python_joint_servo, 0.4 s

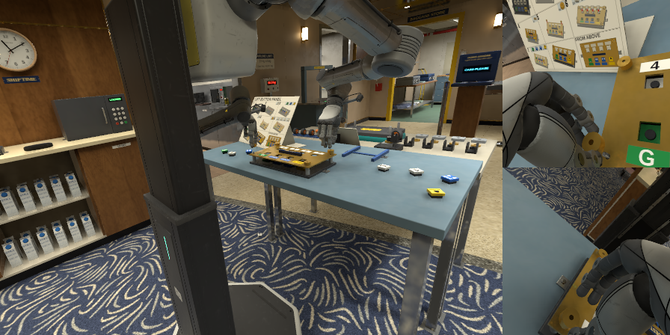R joints 56 31 -70 91 95 -100 -116, 500 -116 944, 0 0 -100, -99 -11 0, 36, tips 14 25 134, 26 77 135, 7 77 135, -11 44 71. L joints -13 16 -51 128 -38 -104 78, 339 175 944, 0 0 -100, -76 -65 0, 15, tips 16 -34 134, 26 -68 136, 6 -63 135, -11 -47 60. Torso joints 918. Base. Camera -352 -622 1196, 61 72 -33, 74 -66 -9
right.servo_j([0.973, 0.546, -1.227, 1.590, 1.667, -1.750, -2.033])
right.gripper.move(0.036)
right.move_thumb(0.014, 0.025, 0.134)
right.move_index(0.026, 0.077, 0.135)
right.move_middle(0.007, 0.077, 0.135)
right.move_ring(-0.011, 0.044, 0.071)
left.servo_j([-0.219, 0.274, -0.889, 2.241, -0.664, -1.822, 1.362])
left.gripper.move(0.015)
left.move_thumb(0.016, -0.034, 0.134)
left.move_index(0.026, -0.068, 0.136)
left.move_middle(0.006, -0.063, 0.135)
left.move_ring(-0.011, -0.047, 0.060)
torso.move(0.918)
base.move(0.000, 0.000, 0.000)

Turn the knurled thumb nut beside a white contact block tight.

right.servo_j([0.960, 0.530, -1.243, 1.558, 1.644, -1.738, -2.057])
right.gripper.move(0.034)
right.move_thumb(0.015, 0.027, 0.134)
right.move_index(0.026, 0.076, 0.135)
right.move_middle(0.007, 0.075, 0.135)
left.servo_j([-0.263, 0.249, -0.860, 2.208, -0.688, -1.756, 1.346])
left.gripper.move(0.000)
left.move_thumb(0.018, -0.055, 0.127)
left.move_index(0.024, -0.054, 0.132)
left.move_middle(0.006, -0.057, 0.132)
